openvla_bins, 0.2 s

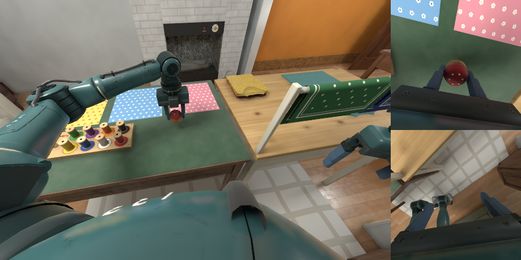R 403 95 352, 0 67 74, 97 19 -17, 110. L -81 -60 580, 0 67 75, 99 -13 11, 50. Base. Head 15 48. Camera 1242, 0 -67 -74

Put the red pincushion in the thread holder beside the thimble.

128 128 128 128 128 128 255 103 124 114 128 128 128 102 128 128 128 128 128
